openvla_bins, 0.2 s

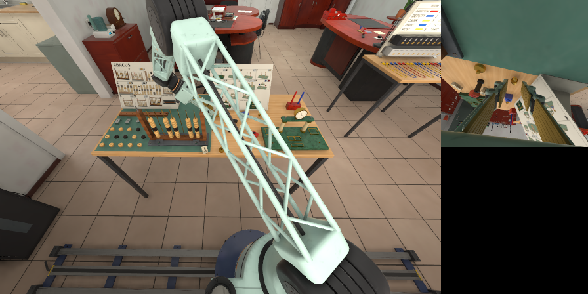R -69 -250 984, 70 38 60, -11 -78 62, 41. Base. Camera 1447, 0 -62 -79

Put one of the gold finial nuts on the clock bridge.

129 129 129 128 128 128 60 128 128 128
